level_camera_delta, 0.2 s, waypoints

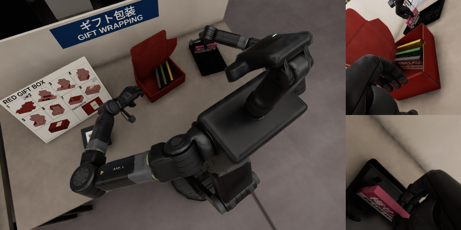R 214 979 900, 28 96 3, -26 5 96, 10, tips 15 32 125, 21 56 126, 4 56 125, -13 54 122, -28 54 110. L -177 913 472, 10 95 28, -54 29 -79, 45, tips 15 -17 124, 21 -77 125, 4 -77 125, -13 -78 122, -27 -79 109. Base. Camera 1818, 1 92 39, 100 -1 0

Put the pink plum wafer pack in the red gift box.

R500499500500500500490t501512497i500495499m500498499r500497499l500499500 L500500500500500500501t500500500i500499500m500500500r500500500l500500500 B500500500
